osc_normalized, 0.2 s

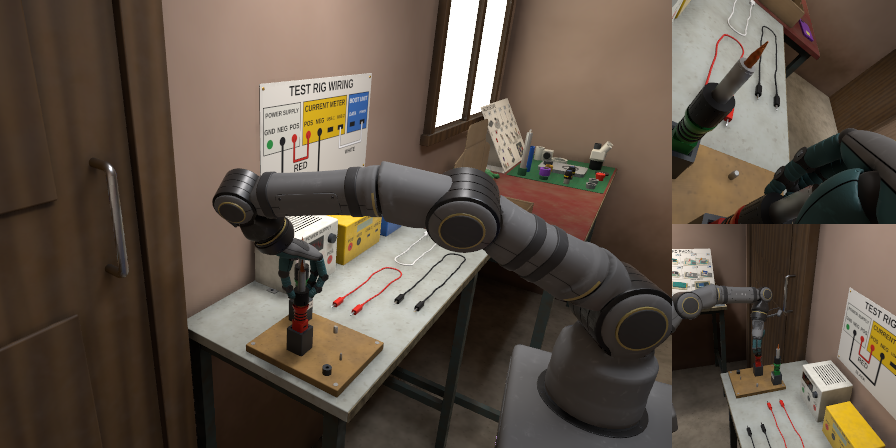R 531 36 135, 0 0 -100, -63 -78 0, 20, tips 13 23 104, 20 56 105, 5 56 106. Base. Camera 206 676 559, 36 -85 -38, -91 -40 5

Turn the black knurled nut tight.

[0.000, -0.002, 0.002, -0.011, -0.006, 0.047, 0.85, -0.009, -0.042, 0.009, 0.005, 0.018, 0.002, 0.002, 0.016, 0.007, 0.000, 0.000, 0.000]
